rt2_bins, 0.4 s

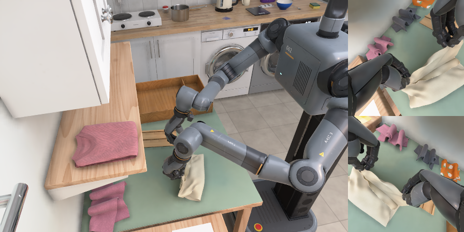R 572 -8 933, -32 14 -94, 94 -11 -33, 0, tips 17 45 121, 24 57 124, 6 56 123, -13 53 121. L 597 142 917, -36 0 -93, -90 25 34, 0, tips 17 -44 121, 24 -57 124, 6 -53 123, -14 -43 57. Base. Camera 681 720 1699, -9 -76 -64, -99 16 -5

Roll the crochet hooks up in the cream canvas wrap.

0 118 130 135 130 134 128 255 128 129 128 128 128 128 128 128 128 128 128 128 120 131 135 129 134 128 255 128 128 128 128 128 128 128 128 128 128 128 128 128 128 128
